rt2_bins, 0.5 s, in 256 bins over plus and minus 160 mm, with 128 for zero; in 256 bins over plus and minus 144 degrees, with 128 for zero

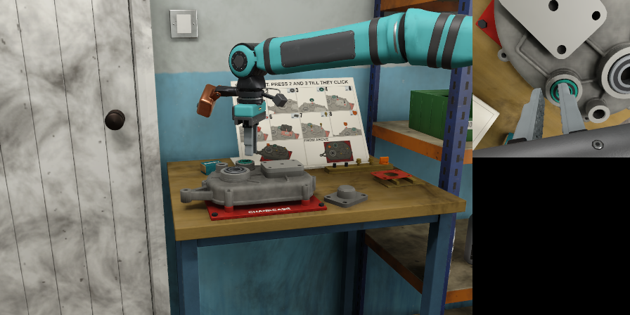R 776 199 112, 0 0 -100, -55 83 0, 19. Camera -40 819 360, 79 -56 -25, -58 -81 -2

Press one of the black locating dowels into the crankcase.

0 122 40 124 128 128 135 186
